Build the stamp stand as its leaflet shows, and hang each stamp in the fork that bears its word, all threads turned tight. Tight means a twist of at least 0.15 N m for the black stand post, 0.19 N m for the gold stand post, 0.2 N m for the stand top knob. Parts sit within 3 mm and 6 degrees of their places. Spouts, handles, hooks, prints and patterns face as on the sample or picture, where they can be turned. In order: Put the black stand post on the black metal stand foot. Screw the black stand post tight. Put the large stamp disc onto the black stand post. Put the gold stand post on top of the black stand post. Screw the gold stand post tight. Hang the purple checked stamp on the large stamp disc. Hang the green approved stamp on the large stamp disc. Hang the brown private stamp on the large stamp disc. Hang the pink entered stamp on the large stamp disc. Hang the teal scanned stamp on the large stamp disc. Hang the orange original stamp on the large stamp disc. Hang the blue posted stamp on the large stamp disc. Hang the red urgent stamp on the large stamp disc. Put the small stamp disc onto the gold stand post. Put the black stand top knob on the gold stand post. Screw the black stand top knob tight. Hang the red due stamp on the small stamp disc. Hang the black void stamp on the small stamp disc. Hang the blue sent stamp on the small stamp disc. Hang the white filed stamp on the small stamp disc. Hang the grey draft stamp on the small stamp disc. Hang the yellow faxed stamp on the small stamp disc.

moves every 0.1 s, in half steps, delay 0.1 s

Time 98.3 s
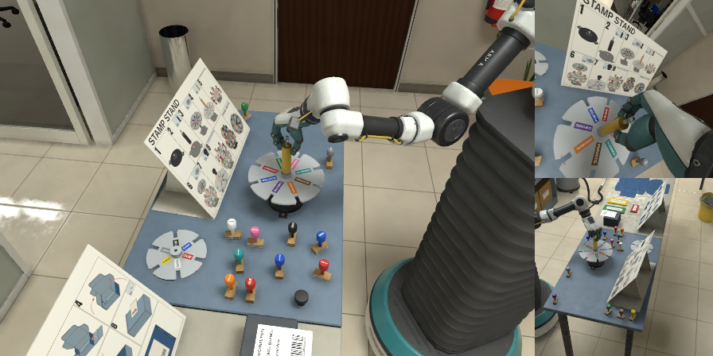C545 R511669450500600500421500561024t516528624i523567625m506567624r490543556l478542551e604649447

R503496500500392500500i501500500l500500502
R503496500500392500500t500499500r500500502
R503496500500390500500
R503496500500392500500r500499501l500499501
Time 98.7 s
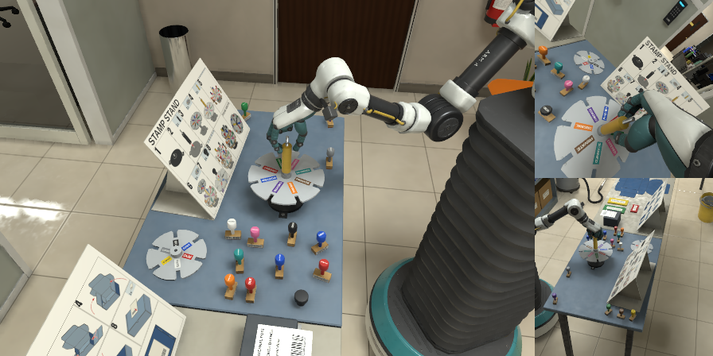C545 R511669450500600501400500492026t515526624i524567625m506567625r490542558l478542553e606654461

R503496500500392500500r500499501
R503496500498390499500l501499501
R503496500498392499500
R502496501498392499500
